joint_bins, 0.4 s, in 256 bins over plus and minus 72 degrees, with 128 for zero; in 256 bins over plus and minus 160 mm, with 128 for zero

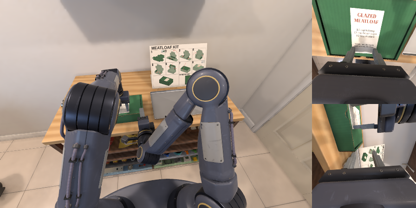R joints -27 46 23 134 44 -89 -124, 449 4 121, 98 6 -18, 18 2 98, 50. L joints -49 51 -57 82 22 66 -5, 527 117 87, 2 0 -100, 1 -100 0, 54. Torso joints 470. Base. Head -8 47. Camera 52 -11 623, 67 -10 -73, -14 -99 0

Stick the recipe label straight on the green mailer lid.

128 128 128 128 128 128 128 116 127 129 126 128 130 129 127 125 128 128 128 128 128 128
